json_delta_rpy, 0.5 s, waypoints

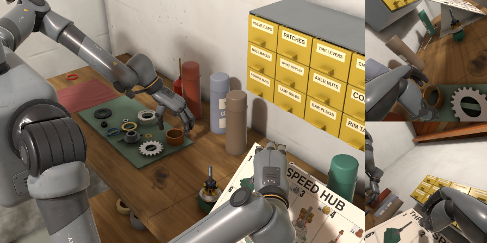R 472 -359 1131, 62 55 -56, 40 39 83, 12, tips 17 32 124, 25 61 124, 6 61 124, -14 61 121. L 550 105 959, 1 0 -100, -57 82 -1, 68, tips 17 -5 124, 27 -89 125, 6 -89 125, -13 -40 67. Base. Camera -139 -918 1780, 48 68 -54, 80 -60 -5

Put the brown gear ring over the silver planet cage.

{"right": {"position": {"x": 0.1, "y": 0.0, "z": 0.0}, "thumb": {"thumb_x": 0.4, "thumb_y": -0.5, "thumb_z": -0.3}, "index": {"index_x": -0.1, "index_y": 0.2, "index_z": 0.1}, "middle": {"middle_x": 0.0, "middle_y": -0.7, "middle_z": 0.3}, "ring": {"ring_x": -0.1, "ring_y": -0.1, "ring_z": 0.0}}, "left": {"position": {"x": 0.8, "y": -1.5, "z": -24.5}, "thumb": {"thumb_x": 0.1, "thumb_y": 0.3, "thumb_z": 0.0}, "index": {"index_x": 0.1, "index_y": 0.5, "index_z": 0.1}, "middle": {"middle_x": 0.0, "middle_y": -0.3, "middle_z": 0.0}, "ring": {"ring_x": 0.0, "ring_y": 0.2, "ring_z": -0.8}}}
